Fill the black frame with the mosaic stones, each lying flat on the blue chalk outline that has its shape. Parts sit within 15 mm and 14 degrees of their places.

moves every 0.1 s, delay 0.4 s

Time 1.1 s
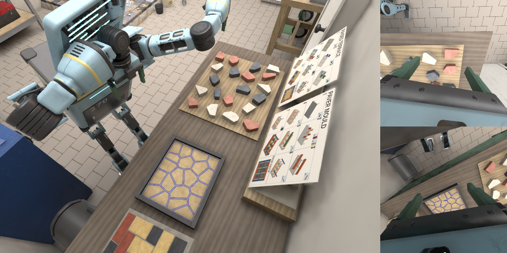C556 R443649397500600500566500575110e399610335 L539681536501600500567499574110e514636464

hold
B503502495
B510507481
B520513463
B529518448
B534521440
B535522438
B533520441
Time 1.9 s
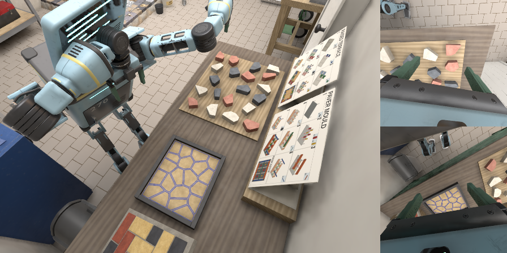C556 R443649395501600500568499573110e399610334 L545680530501600500570499572110e517636461

B527517451
B518512466
B508505484
hold
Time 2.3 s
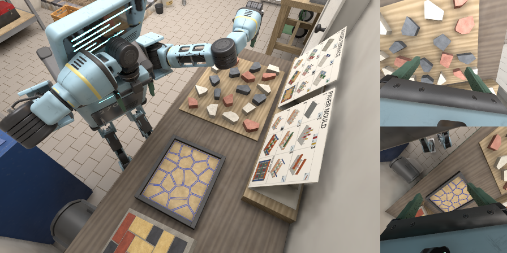C556 R454649378500600500582500558110e396610328 L580681491500600500583500556110e538636426

hold
hold
hold
hold
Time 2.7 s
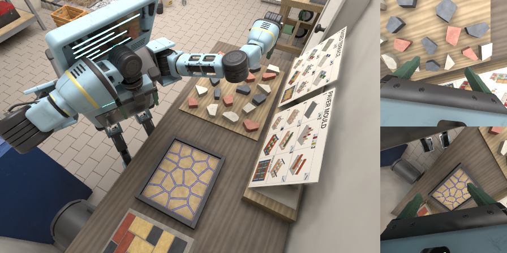C556 R455649373500600500585500552110e395610327 L589681476500600500586500551110e543636415

hold
hold
hold
hold
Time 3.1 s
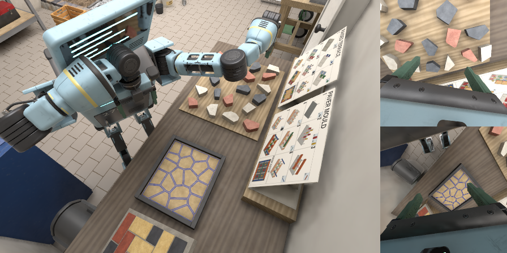C556 R455649373500600500585500552110e395610327 L588681477501600500586500551110e542636416

R505491491501503498500
R509481481501506495500
R512474473501508493500
R514470469502509492500
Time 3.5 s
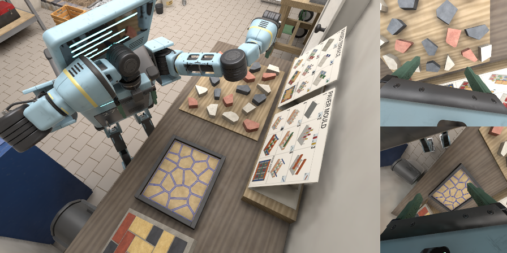C556 R455649373500600500585500552110e395610327 L588681477501600500586500551110e543636416

R516466466502511491500
R517464463502512490500e490492502
R518463463501511490500
R517464464501511490500
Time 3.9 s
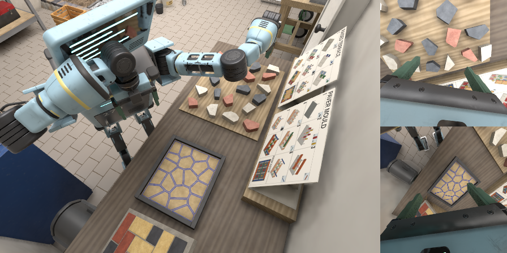C556 R460639363510599502590490542110e391609325 L588681477501600500586500551110e543636416

R517466465502511490500
R515469467502510491500
R513472472501509493500
R510477478500507494500
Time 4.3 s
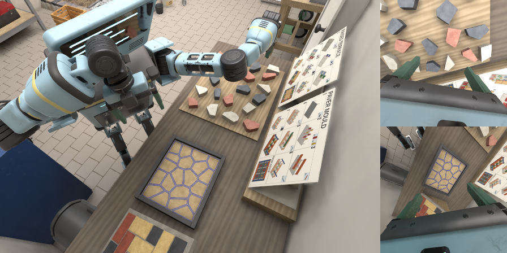C556 R467623346525597502594476526110e388606327 L588681477501600500586499551110e543636416

R506488488500504496500
R502497496
hold
hold
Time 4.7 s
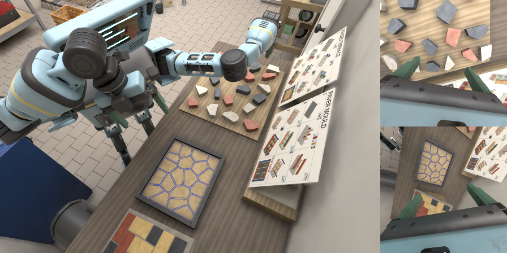C556 R473610334536593500593465513110e390604330 L588681477501600500586499551110e543636416

R500500500
L500500501
L499500502501499501500
L497501504503499502500
L496501506504499503500
L495501508505498505500
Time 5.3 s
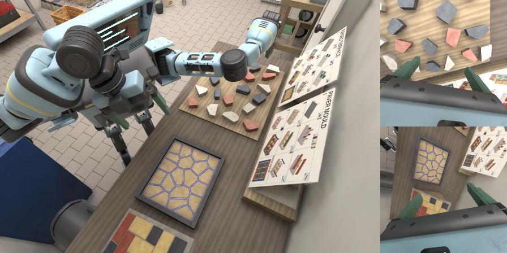C556 R473610333537593500592463511110e391604330 L588681477501600500586500551110e543636416

L493501511507497506500
L492501513509497507500
L491500515510496507500
L489498517511495508500e503511501
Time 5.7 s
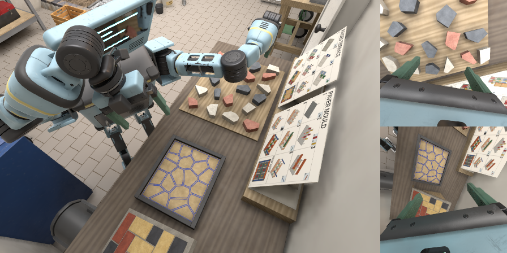C556 R473610333537593500592463511110e391604330 L587681479497600504585500552110e543639416

L488497519513495509500e503513501
L487495520515494510500e504516502
L486492521517494511500e504518502
L486489522518494512500e504520504
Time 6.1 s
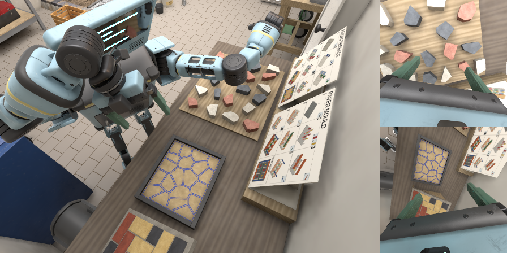C556 R473610333537593500592463511110e391604330 L584682484488598516582501557110e544643416

L486485522520493512500e505520506
L486481522522492512500e504521506
L487478520524493512500e504524506
L487472519526493513500e503525507
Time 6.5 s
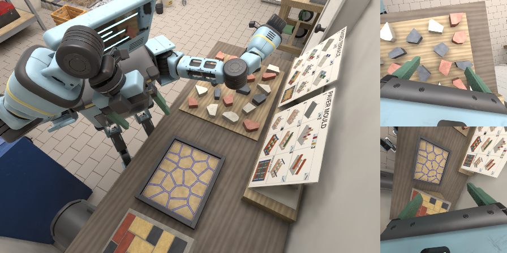C556 R473610333537593500592463511110e391604330 L577679494469587538576499565110e546652417

L489468516528492513500e503525509
L491464512530492513500e502526510
L494460507532493514500e501527511
L498457502533494514500e501527514
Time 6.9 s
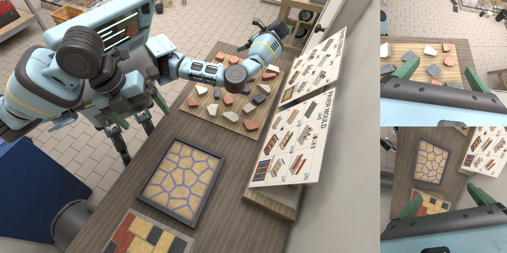C556 R473610333537593500592463511110e390604330 L572671502452567557570490571110e548659419

L502455495535495514500e500528515
L507454488537495514500e499528518
L512455480539496514500e498527519
L517458472540498515500e497526519
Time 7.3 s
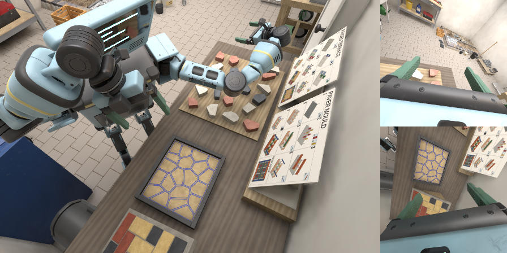C556 R473609333537593499592463511110e390604330 L568653508433520572565468569110e549673425

L523462463541499516500e495526521
L528470455542500517500e495525523
L532479448543501518500e494524525
L537489442545502519500e493521526
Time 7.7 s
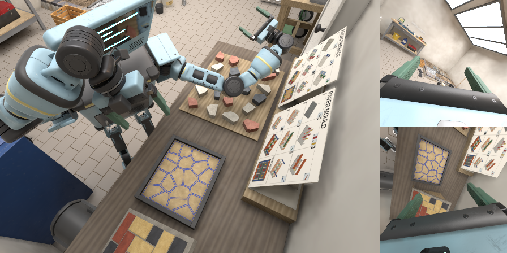C556 R473610333537593500592463511110e391604330 L572634501430465563570447548110e548684433

L539501438545503520500e493519528
L537512435545503520500e493517528
L530520436545502517500e495511527
L523526438545502513500e497504526
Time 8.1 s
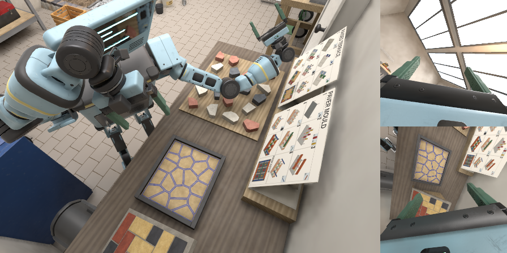C556 R473610333537593500592463511110e390604330 L585622480446420524584447512110e546694443

L516531442544502510500e498500524
L511536448544502509500e499497522
L508542455545502509500e500495521
L507548463545501509500e500493521
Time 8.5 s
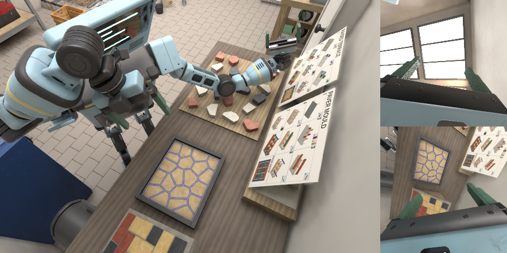C556 R473610333537593500592463511110e390604330 L599629452469412465595475480110e544699455

L507555472545500510500e501492520
L507559483545499510500e501489519
L507560492546497509500e502488518
L507558500547496503500e503484518
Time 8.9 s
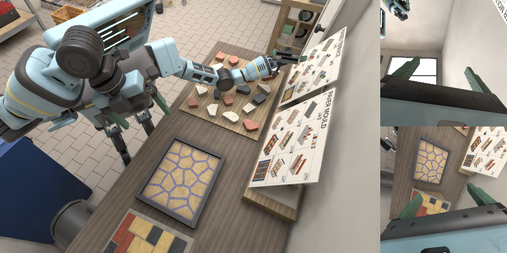C556 R473610333537593500592463511110e390604330 L603643432476442422595502470110e544698462

L507547504544499490500e505478516
L506525502535507475500e506473512
L505509498525514467500e506475508
L504502497519518467500
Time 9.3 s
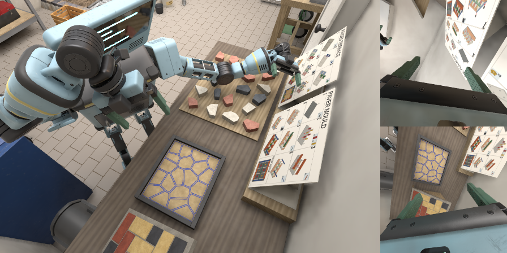C556 R473610333537593500592463511110e391604330 L606672424482511402593535487110e544692472

L504501498516520469500
L504500501515522471500
L503499502515523473500
L502498502513524475500
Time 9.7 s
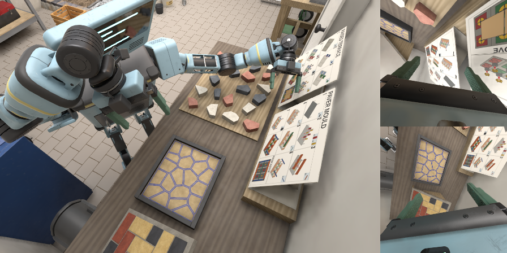C556 R473610333537593500592463511110e391604330 L609682424487560421599502485110e547681476

L502498503512525478500e500482506
L502497504511525480500
L502497506510525482500e499483506
L502498508509525484500e498482508
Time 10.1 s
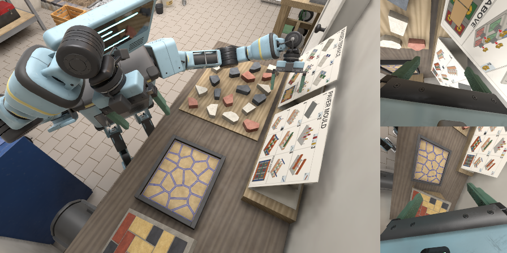C556 R473610333537593499592463511110e391604330 L610682425494580441581469450110e548673478

L502499511509524485500e498484509
L502501513509523486500e497489509
L501502514509522488500e497488510
L501503516509522490500e496488510
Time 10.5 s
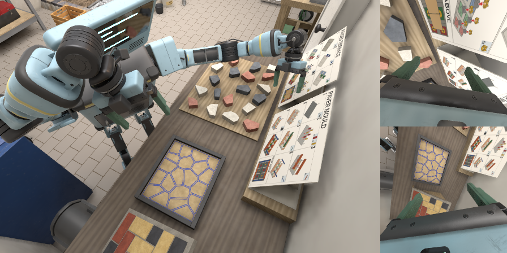C556 R473609333537593499592463511110e390604330 L611681427499590455545461420110e548665480

L501504518509521491500e496490509
L501506519509521493500e496492509
L500507520509520494500e496492509
L500507521508519495500e496491510
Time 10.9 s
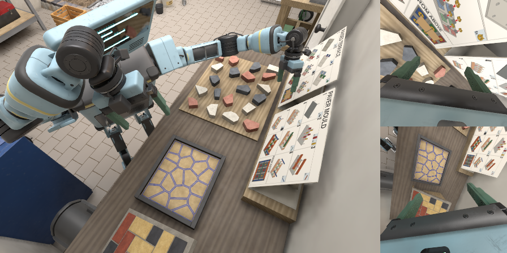C556 R473609333537593500592463511110e391604330 L612682433504594467507467406110e547660485

L499508521508518496500e495493510
Re499497501 L499507521507517496500e495495510
L498508521506516497500
L498511523507517498500
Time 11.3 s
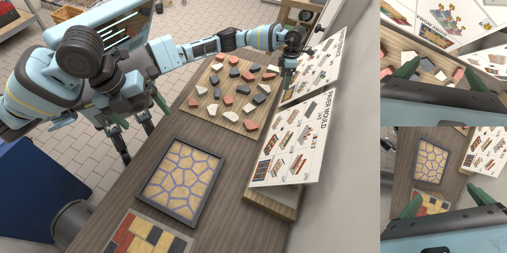C556 R473610333537593500592463511110e390604330 L612684440506597477477479405110e545657488

L497513521507515500500
L497510519506513500500e495500508
L497509519505513500500e496501507
L497508518504512500500e496499507
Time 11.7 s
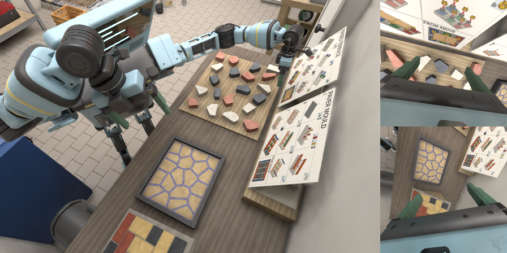C556 R473610333537593499592463511110e390603330 L612688451506599486450491414110e542654493

L496509516503510501500e494499508
L496509515503510501500e495500507
L497508514503509501500e497501505
L497507512503508501500
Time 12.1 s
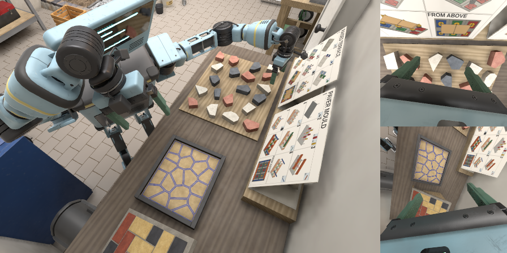C556 R473610333537593500592463511110e390604330 L611692459504600494433498426110e540653496

L497506511502506501500
L496506510502506501500
L497505508501505501500
L498504506501504501500
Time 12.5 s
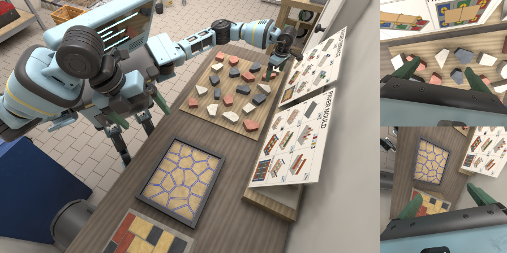C556 R473610333537593500592463511110e390603330 L609696465502600497423500436110e538653499

L499503504501503501500
L499502503e501504500
L499501502500501500500
hold
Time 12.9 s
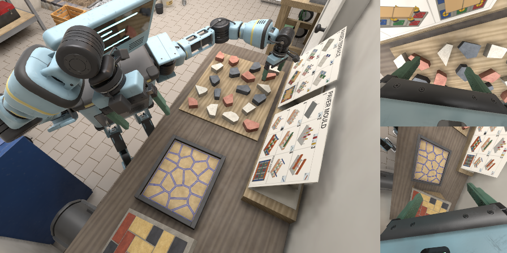C556 R473610333537593500592463511110e390603330 L608698469501600499418500443110e537652501

L500500500
hold
hold
L500519500500500500460
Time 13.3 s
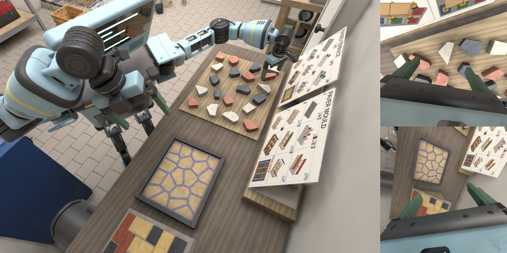C556 R473610333537593500592463511110e390604330 L607699470500600500416500445110e537653501

L499539499500500501460
L499546499500500501461
L499543499
L499532499
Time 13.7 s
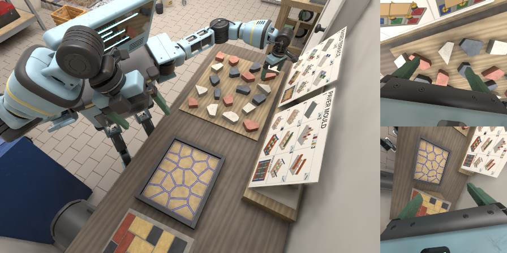C556 R473610333537593500592463511110e390604330 L607702470500600500416500446105e537653501

L500520500
L500510500
L500504500500500500469
hold
